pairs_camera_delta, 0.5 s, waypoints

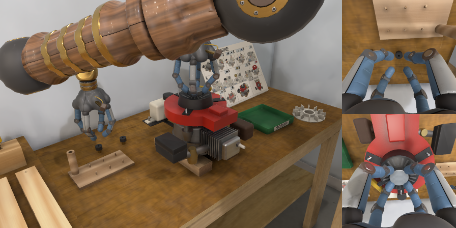R 86 -90 1005, 4 89 45, -98 -5 19, 42, tips 0 -31 178, 31 0 178, 0 31 178, -30 0 178. L -281 68 1085, 3 89 45, -16 45 -88, 42, tips 0 31 179, 30 0 179, 0 -30 178, -30 0 179. Base. Camera 1373, -4 -89 -45

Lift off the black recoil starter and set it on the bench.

R: position x=-1 y=-30 z=-16 rotation rx=+0.1 ry=+0.0 rz=+0.0 grip=-16 thumb thumb_x=+0 thumb_y=+23 thumb_z=-13 index index_x=-35 index_y=+0 index_z=-22 middle middle_x=+0 middle_y=-35 middle_z=-22 ring ring_x=+35 ring_y=+0 ring_z=-22 | L: position x=+48 y=-44 z=-103 rotation rx=+0.2 ry=+4.8 rz=+1.9 grip=+61 thumb thumb_x=+0 thumb_y=+32 thumb_z=+0 index index_x=+33 index_y=+0 index_z=+0 middle middle_x=+0 middle_y=-33 middle_z=+0 ring ring_x=-33 ring_y=+0 ring_z=+0 | base forward=+0 left=+0 turn_left=+0.0
